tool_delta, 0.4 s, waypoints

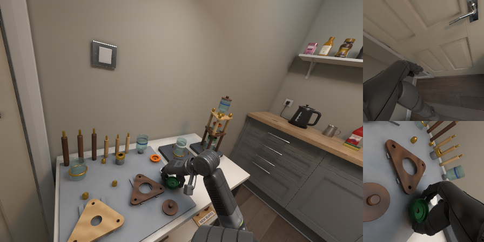R 72 466 450, 11 96 27, -92 0 39, 54, tips 15 10 125, 23 79 125, 6 78 126, -10 40 66, -21 39 60. L -440 113 1, 0 100 0, 92 0 -38, 96, tips 15 12 123, 21 -106 124, 4 -106 125, -13 -107 122, -28 -104 102. Base. Head -68 17. Camera 496, 9 37 92, 97 -23 0

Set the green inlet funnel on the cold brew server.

R498500494500501500483t500515498i499491500m500493499r500500494l501501496 L500500500500500500500 B500500500 E501500
